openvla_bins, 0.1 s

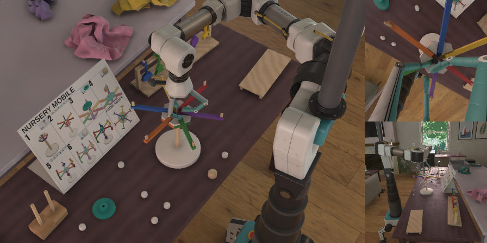R -12 -10 1701, -1 61 79, 56 -66 51, 12, tips 0 6 195, 14 8 146, -13 8 146. Base. Camera 1574, -1 -61 -79

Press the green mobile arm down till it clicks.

128 124 124 128 128 128 15 128 128 129 128 128 128 128 128 128 128 128 128
